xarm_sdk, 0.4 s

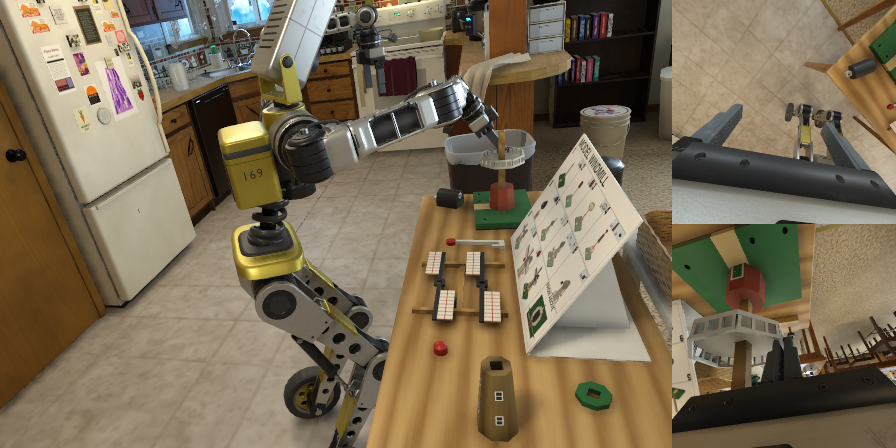R 611 -10 173, 51 -27 -82, 47 88 0, 3. L 384 339 338, 0 0 -100, 0 -100 0, 110. Base. Camera -102 -1128 624, 17 88 -43, 95 -26 -16
right.set_servo_cartesian([610.7, -9.6, 173.4, 179.9, 35.0, 151.8])
right.set_gripper_position(21)
left.set_servo_cartesian([384.4, 339.5, 338.3, -180.0, 0.0, 0.0])
left.set_gripper_position(850)
base.move(0.0, 0.0, 0.0)

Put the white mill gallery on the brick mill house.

right.set_servo_cartesian([610.3, -9.4, 115.4, 179.9, 35.0, 152.0])
right.set_gripper_position(0)
left.set_servo_cartesian([384.4, 339.4, 338.2, -180.0, 0.0, 0.0])
base.move(-0.1, 0.0, 0.0)
